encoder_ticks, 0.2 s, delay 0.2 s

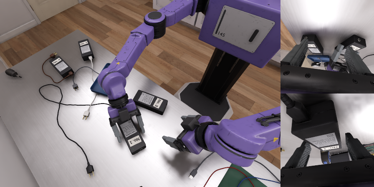R joints 89 11 92 32 97 74 107, 739 -63 34, 27 58 -77, -91 42 0, 82. L joints 109 20 65 55 -8 -85 -44, 639 61 102, -2 -57 -82, 100 -4 0, 87. Torso joints 636. Camera 826 115 594, -36 -41 -84, -69 72 -6
3056,2178,3100,2414,3154,2888,3267,82,3291,2281,2787,2671,1960,1080,1544,87,636

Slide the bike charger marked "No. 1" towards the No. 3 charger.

3059,2177,3097,2415,3152,2889,3269,50,3291,2281,2787,2672,1960,1080,1544,87,636
